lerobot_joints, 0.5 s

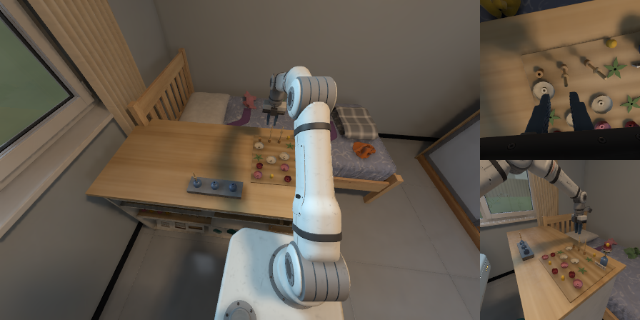R joints -10 51 67 0 63 11, 729 118 168, 0 0 -100, -3 -100 0, 26. Torso joints 533. Base. Camera -2 163 757, 60 11 -79, 17 -98 0
{"j1.pos": -10.0, "j2.pos": 50.6, "j3.pos": 66.7, "j4.pos": 0.1, "j5.pos": 62.7, "j6.pos": 11.4, "grip.pos": 24, "t1.pos": 533.1, "forward.pos": 0.0, "left.pos": 0.0, "turn_left.pos": 0.0}

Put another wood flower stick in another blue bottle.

{"j1.pos": -9.0, "j2.pos": 52.6, "j3.pos": 63.9, "j4.pos": -0.1, "j5.pos": 63.3, "j6.pos": 10.5, "grip.pos": 24, "t1.pos": 533.1, "forward.pos": 0.0, "left.pos": 0.0, "turn_left.pos": 0.0}
